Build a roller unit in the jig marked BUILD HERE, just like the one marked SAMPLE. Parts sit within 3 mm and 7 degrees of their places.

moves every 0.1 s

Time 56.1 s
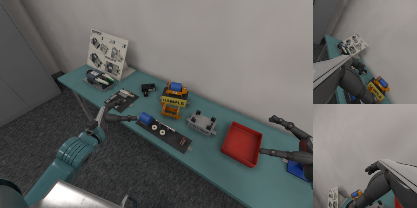C547 R583591305421510561557476578096t515488623i521606624m504606625e611587186 L470602339582521553556490417096t515512623i521394624m504394625e413607230 E519546

hold
B502503503
B509512511
B517524521
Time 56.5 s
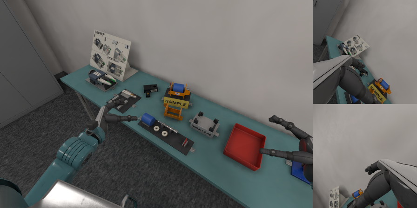C546 R581591308421509560557476579096t515488623i521606624m504606625e610587188 L468602340582521554556491418096t515512623i521394624m504394625e412607231 E519546

B524535531
B529543538
B532547541
B532548542
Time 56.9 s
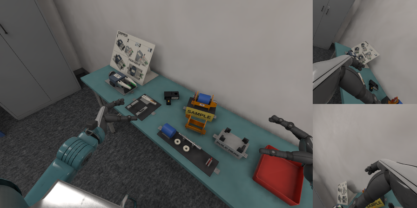C545 R582590308421510561557476578096t515488623i521606624m504606625e612585184 L470601341582521553556490417096t515512623i521394624m504394625e414606231 E519546

B531546541
B527541537
B522532529
B515522520
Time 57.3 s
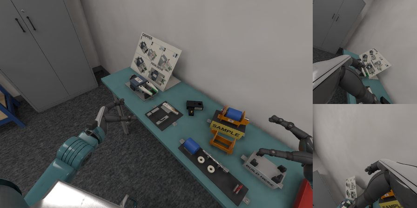C547 R584592304421510561558476578096t515488623i521606624m504606625e613587184 L472603338582521552555490417096t515512623i521394624m504394625e414607229 E519546

B507510509
hold
hold
hold
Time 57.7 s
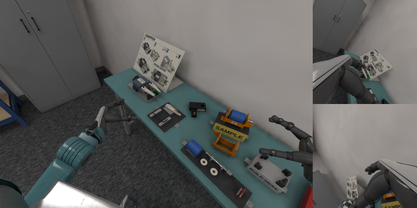C547 R583591303423510563559476577096t515488623i521606624m504606625e608587184 L471602339583521551554490416096t515512623i521394624m504394625e411607232 E519546

hold
hold
hold
hold
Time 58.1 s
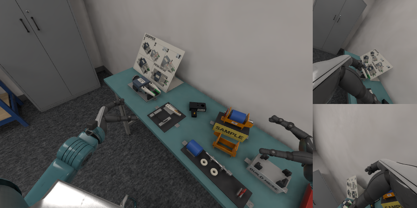C547 R583591303423510562559476577096t515488623i521606624m504606625e608587184 L471602339583521551554490416096t515512623i521394624m504394625e411607232 E519546

R500501500 L500501500
R500506501e503503501 L500506500e511509495
R500514500e506508502 L500515500e521519491
R501522500e506514502 L500522500e523525491
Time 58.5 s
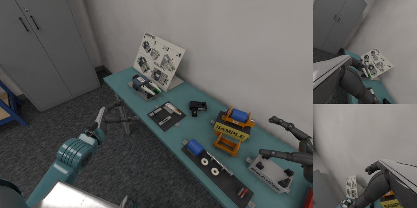C546 R583590304422510562558476578096t515488623i521606624m504606625e611583186 L472602339583521552554490417096t515512623i521394624m504394625e417606229 E519546

R500527500e504517502 L500526501e521525492
R500526500e503518502 L500526501e518523494
R500523500e503517502 L500523500e514521495
R500520500e504516501 L500520499e511521496
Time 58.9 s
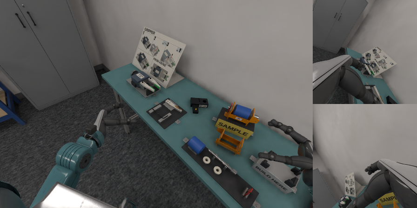C546 R583591303422510562558476578096t515488623i521606624m504606625e612580185 L471601338583521552554490417096t515512623i521394624m504394625e424605225 E519546

R500520500e504516501 L500520500e512522497
R500518500e505515501 L500518500e513522497
R500511500e506511501 L500511500e514520498
Re504504500 Le511511499
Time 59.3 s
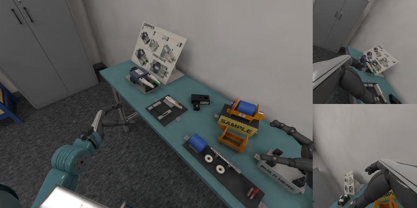C546 R584592302421510560557476579096t515488623i521606624m504606625e617581185 L472602335582521553556490418096t515512623i521394624m504394625e431609220 E519546

hold
hold
hold
hold
E495500
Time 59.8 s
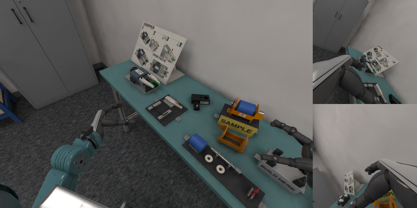C546 R584591302421510561557476579096t515488623i521606624m504606625e618580185 L472602335582521553556490418096t515512623i521394624m504394625e433609220 E519546

E475501
E445502
E411502
E385503
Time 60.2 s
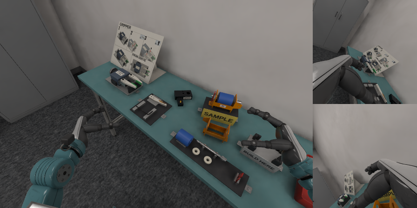C546 R573588312414510550547476585096t515488623i521606624m504606625e621577200 L458599331575521563565490425096t515512623i521394624m504394625e433606213 E507547

E372503
E374504
E391503
E421502
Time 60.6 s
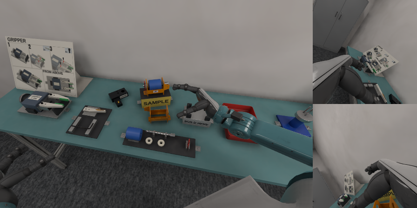C547 R517591335401510497495476597096t515488623i521606624m504606625e617580265 L409602291531521593595490471096t515512623i521394624m504394625e451609177 E476548

hold
hold
hold
hold
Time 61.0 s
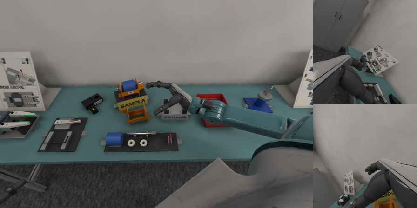C548 R497589341403510477475476594096t515488623i521606624m504606625e609578293 L400600274511521597599490491096t515512623i521394624m504394625e465607172 E467548

hold
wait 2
R499500500501500498500t500504501i500496501m500496500
R499500501503500495500t500510501i500490501m500490500
R498501502506501492500t500511501i500488501m500488500
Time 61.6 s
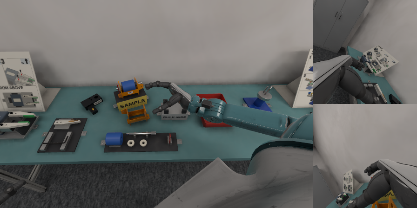C548 R497589341404515477474475593088t515495624i521597626m504599625e609577294 L400600274510521597599490492096t515512623i521394624m504394625e465607172 E467548

R497502502508501489500t500506500i500495500m500490500
R496501503509501486500t500505500i500496500m500495500
R495501503510500485500t500504500m500499500
R495501503510500485500t500514501i500491501m500496500
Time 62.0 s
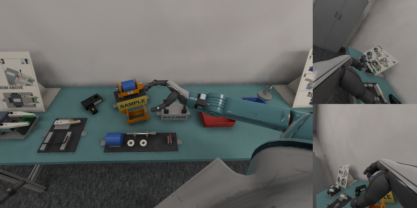C548 R495591342409537482469468589074t515502624i521591626m504592625e610574297 L400600274510521597599490492096t515512623i521394624m504394625e465607172 E467548

R495502503510499485500t500503500i500499500m500499500
R495501503511496485500t500498500
R495502503511493485500
R495502503510492486500
